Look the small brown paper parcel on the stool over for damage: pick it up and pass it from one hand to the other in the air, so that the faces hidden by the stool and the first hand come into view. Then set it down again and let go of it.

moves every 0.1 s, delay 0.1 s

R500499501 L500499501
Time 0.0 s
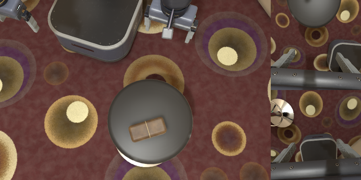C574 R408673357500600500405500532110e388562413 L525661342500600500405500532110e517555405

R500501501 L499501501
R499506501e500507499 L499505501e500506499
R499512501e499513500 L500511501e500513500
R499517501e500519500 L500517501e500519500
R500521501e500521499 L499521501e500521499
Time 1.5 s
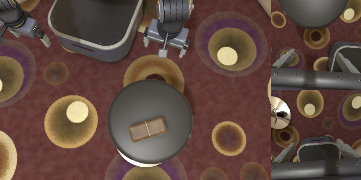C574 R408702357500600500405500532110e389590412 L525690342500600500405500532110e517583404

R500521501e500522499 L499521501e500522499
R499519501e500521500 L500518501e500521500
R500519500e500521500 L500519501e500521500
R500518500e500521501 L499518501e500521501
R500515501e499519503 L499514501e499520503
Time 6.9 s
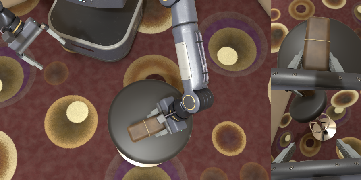C574 R431692339566569469434532432110e348619413 L517713282450584479461500592060e531640368

R513483492488483491500 L480466525497505513500
R513483492488483491500 L471469535496508519500
R512483492488484491500 L464470542496509523500
R513483492487484490500 L462471545495510525500
R512483493487484490500 L462470547495510525500
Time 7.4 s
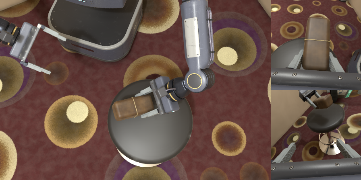C574 R438683334584550479465522409110e340638405 L501697301422560482475496597060e540630383

R512483493488484491500 L463470546495510525500
R512483493488484492500 L464470547495510525500
R512484494488484492500 L466471546495510524500
R510485495489486492500 L469472542495509522500
R508488496492489493500 L476478532497507517500e512509510
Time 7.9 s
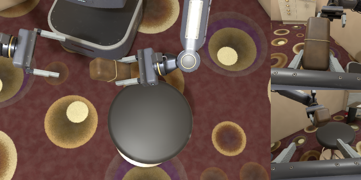C574 R445675330594533497496504400110e344654396 L482682324402521494493499600060e548629394

R505492498495493496500 L485486521498505511500e509509505
L493493511499503506500e504506501
hold
L499499501500500501500
hold
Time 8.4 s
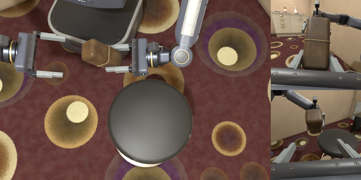C574 R446673329596529502502500400110e347656394 L478679330401510498498500600060e550631396

hold
R501501501 L500500501500500497500
R504503500500500501500 L499501501500500492500
R507506501500500503500 L498503501500500485500
R510508501500500504500 L498505501500500480500
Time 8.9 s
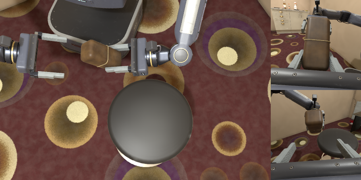C574 R448675329595531502502500400110e348656393 L478680330402522498498500600060e547626397

R512510502500500505500 L497506501500500476500
R512511501500500506500 L498507501500500474500
R512511501499500506500 L500506501500500474500
R513511501499500505500 L501505501500500474500
R514510501500500504500 L500504501500500475500
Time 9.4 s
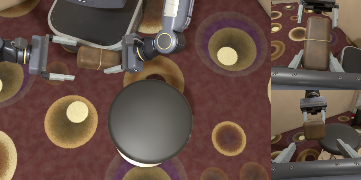C574 R455681329591541502502500400110e354654391 L477684330424565498498500600060e534610399

R513509501500500503460 L501504501500500476500
R514508501500500502460 L501503500500500481500
R513506501500500501460 L501501500500500488500
R510504501500500500460 L500499501500500493500
R505503501500500500463
